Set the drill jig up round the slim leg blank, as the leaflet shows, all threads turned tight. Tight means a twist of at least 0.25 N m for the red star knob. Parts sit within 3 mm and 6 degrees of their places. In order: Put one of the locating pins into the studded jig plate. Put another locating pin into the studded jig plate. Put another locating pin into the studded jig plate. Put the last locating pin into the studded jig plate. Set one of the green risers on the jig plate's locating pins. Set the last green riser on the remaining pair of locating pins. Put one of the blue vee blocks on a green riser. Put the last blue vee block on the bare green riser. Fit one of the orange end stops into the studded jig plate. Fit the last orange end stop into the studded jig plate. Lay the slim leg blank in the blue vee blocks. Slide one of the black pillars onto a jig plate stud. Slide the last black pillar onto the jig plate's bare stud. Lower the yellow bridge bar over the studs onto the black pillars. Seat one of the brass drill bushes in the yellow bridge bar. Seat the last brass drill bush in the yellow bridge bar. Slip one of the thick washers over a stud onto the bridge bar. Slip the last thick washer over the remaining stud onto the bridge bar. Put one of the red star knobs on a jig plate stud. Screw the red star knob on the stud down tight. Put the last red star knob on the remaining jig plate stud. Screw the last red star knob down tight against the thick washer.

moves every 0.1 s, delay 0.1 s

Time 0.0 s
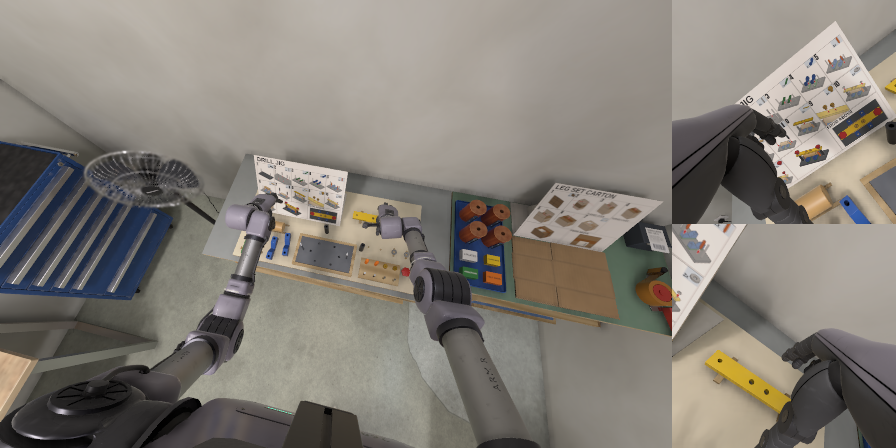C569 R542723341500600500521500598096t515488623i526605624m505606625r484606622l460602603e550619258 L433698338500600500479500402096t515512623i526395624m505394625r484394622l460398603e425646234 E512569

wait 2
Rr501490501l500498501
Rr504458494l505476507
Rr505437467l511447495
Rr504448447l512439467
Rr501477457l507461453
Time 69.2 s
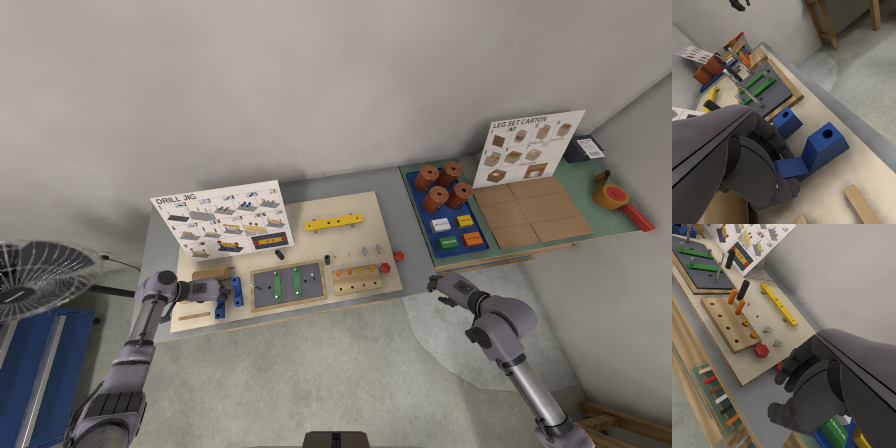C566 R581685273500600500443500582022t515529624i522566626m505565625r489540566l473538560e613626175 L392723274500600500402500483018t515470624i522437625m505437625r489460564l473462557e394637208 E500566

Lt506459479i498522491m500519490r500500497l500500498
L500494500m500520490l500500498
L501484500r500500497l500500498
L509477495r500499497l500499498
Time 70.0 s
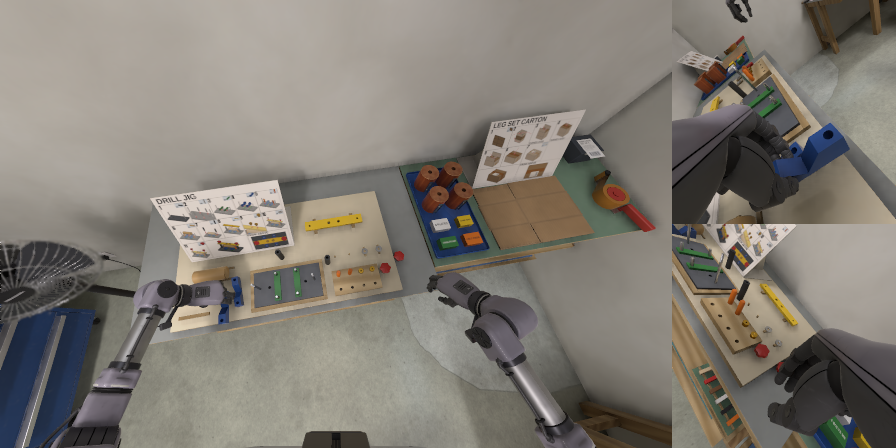C566 R581685273500600500443500582022t515529624i522566626m505565625r489540566l473538560e613626175 L403712268499600500401499483017t514469624i522437625m505437625r488458557l473461552e389632196 E500566

L552495475
L553495480
L554494488
L554493501
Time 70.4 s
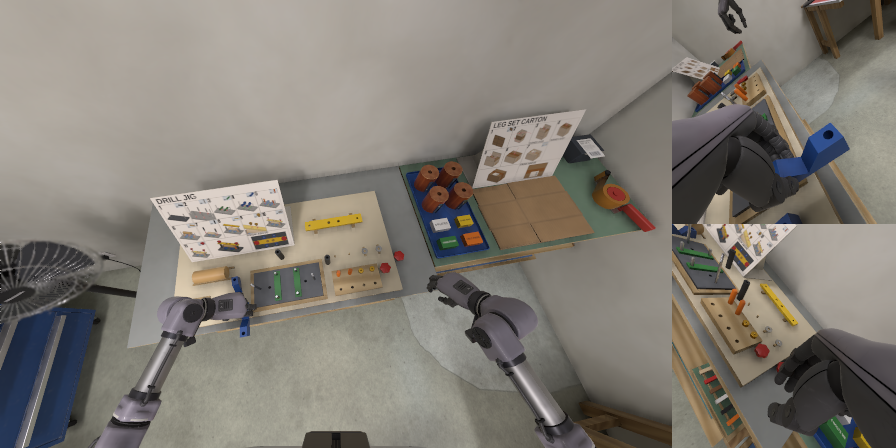C566 R581685273500600500443500582022t515529624i522566626m505565625r489540566l473538560e613626176 L425709259500600500402500483017t514469624i522437625m505437625r488458556l472460551e397635183 E500566

L551493515
L545493530
L539493540
L534494546
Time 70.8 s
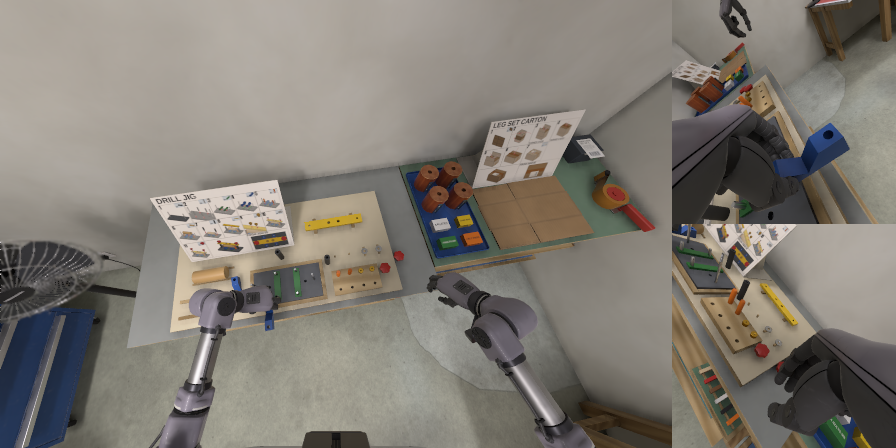C566 R581685273500600500443500582022t515529624i522566626m505565625r489540566l473538560e613626175 L445707267500600500402500483017t514469624i522437625m505437625r488458556l472460551e422648184 E500566

L531494547
L530495546
L529497542
L522503531
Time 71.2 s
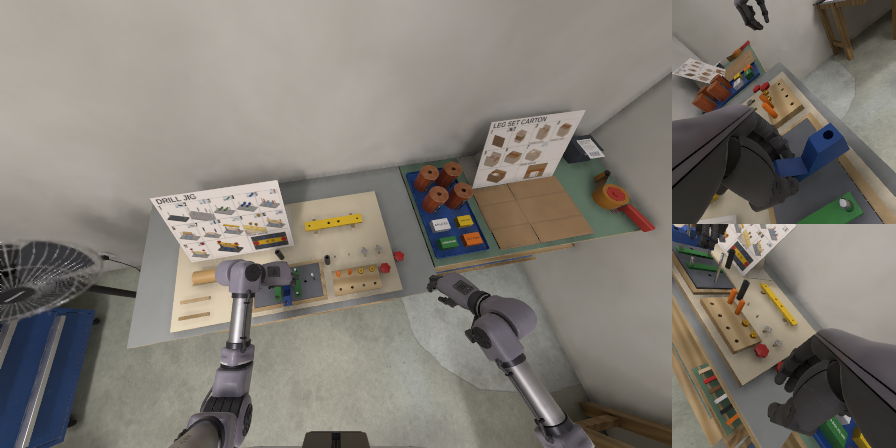C566 R581685273500600500443500582022t515529624i522566626m505565625r489540566l473538560e613626175 L458705286500600500402500483017t514469624i522437625m505437625r488458556l472460551e442654204 E500566

L511511517
L503514506
L500509502
L500504500
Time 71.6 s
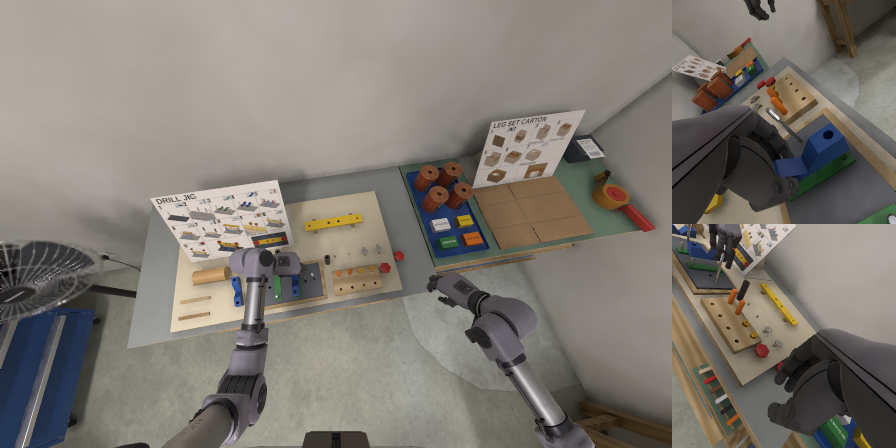C566 R581685273500600500443500582022t515529624i522566626m505565625r489540566l473538560e613626175 L463709293500600500401500483017t514469624i522437625m505437625r488458556l472460551e449653214 E500566

hold
hold
hold
hold
L500502501498501499500
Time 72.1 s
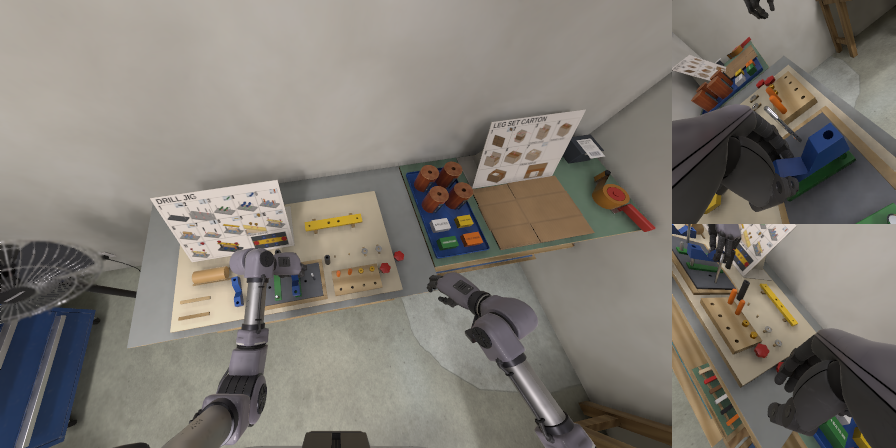C566 R581685273500600500443500582022t515529624i522566626m505565625r489540566l473538560e613626175 L463709293500600500402500483017t514469624i522437625m505437625r488458556l472460551e449653213 E500566

L500505501496502498500
L500506501
L500507500498500499500
hold
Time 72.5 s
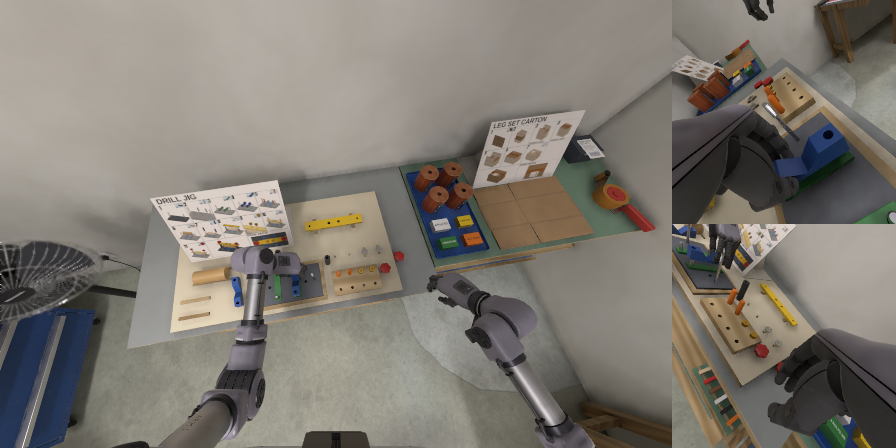C566 R581685273500600500443500582022t515529624i522566626m505565625r489540566l473538560e613626175 L463711293502600496401501484017t514469624i522437625m505437625r488458556l472460551e448653216 E500566

L500502500500500500500
hold
hold
hold
